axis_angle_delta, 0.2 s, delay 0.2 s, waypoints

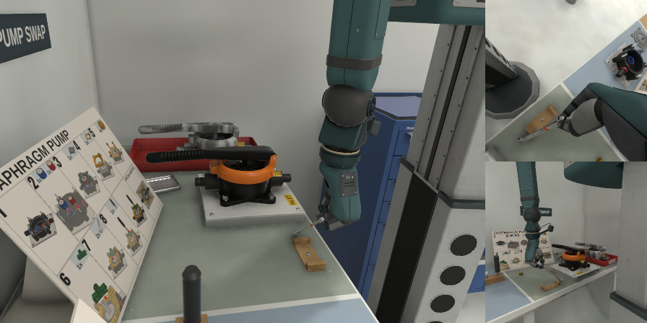R 273 235 126, 19 -57 -80, -25 76 -60, 0, tips 12 41 123, 17 52 125, 7 45 63. Base. Camera 455 801 478, -3 -92 -39, -100 2 4

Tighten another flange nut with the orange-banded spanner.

position: 0.0 0.0 0.0; rotation: 0.04 -0.10 0.99 0.5; gripper: 0.0; thumb: 0.2 1.1 -0.3; index: 0.2 -1.2 -0.5; middle: 0.0 0.0 0.0
base: 0.0 0.0 -0.1
